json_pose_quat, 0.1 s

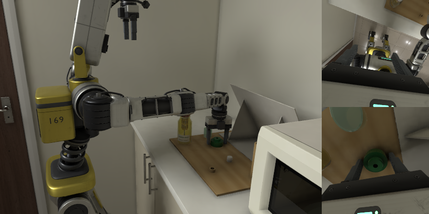R 605 -75 935, 0 0 -100, 95 -31 0, 70. L 256 112 1405, 0 0 -100, 0 -100 0, 92. Base. Camera -68 -926 1428, 39 87 -30, 91 -41 1
{"right": {"position": [0.605, -0.075, 0.935], "rotation": [0.000, -0.810, -0.587, 0.002], "gripper": 0.070}, "left": {"position": [0.256, 0.112, 1.405], "rotation": [0.001, 1.000, 0.001, 0.001], "gripper": 0.092}, "base": [0.000, 0.000, 0.000]}

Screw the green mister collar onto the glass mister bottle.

{"right": {"gripper": 0.051}, "left": {"gripper": 0.088}}
